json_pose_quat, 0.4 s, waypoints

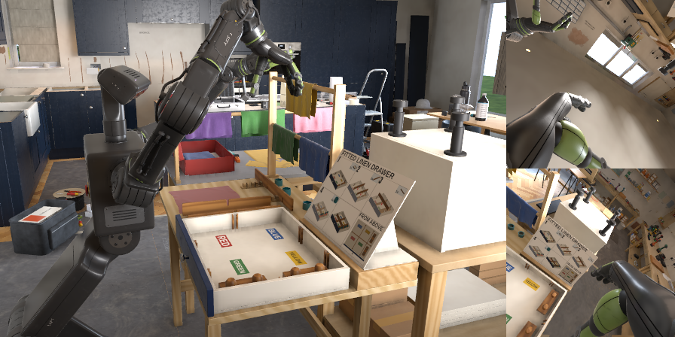R 402 -280 586, 0 0 -100, 100 0 0, 96, tips 15 -12 123, 21 106 124, 4 106 125, -13 107 122, -28 104 102. L 611 74 660, 94 -18 30, 23 96 -15, 96, tips 15 12 123, 23 -106 124, 6 -106 125, -10 -40 66, -21 -39 60. Base. Camera -84 -1336 717, 36 89 -28, 93 -37 0
{"right": {"position": [0.402, -0.280, 0.586], "rotation": [0.001, -0.708, -0.707, 0.000], "gripper": 0.096, "thumb": [0.015, -0.012, 0.123], "index": [0.021, 0.106, 0.124], "middle": [0.004, 0.106, 0.125], "ring": [-0.013, 0.107, 0.122], "little": [-0.028, 0.104, 0.102]}, "left": {"position": [0.611, 0.074, 0.660], "rotation": [0.794, 0.009, 0.593, -0.137], "gripper": 0.096, "thumb": [0.015, 0.012, 0.123], "index": [0.023, -0.106, 0.124], "middle": [0.006, -0.106, 0.125], "ring": [-0.010, -0.040, 0.066], "little": [-0.021, -0.039, 0.060]}, "base": [0.000, 0.000, 0.000]}

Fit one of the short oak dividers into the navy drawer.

{"right": {"rotation": [0.000, -0.708, -0.707, -0.001]}, "left": {"position": [0.628, 0.143, 0.460], "rotation": [0.541, 0.012, 0.831, -0.125], "middle": [0.005, -0.106, 0.125], "ring": [-0.010, -0.041, 0.066], "little": [-0.022, -0.040, 0.059]}, "base": [0.000, -0.001, 0.000]}
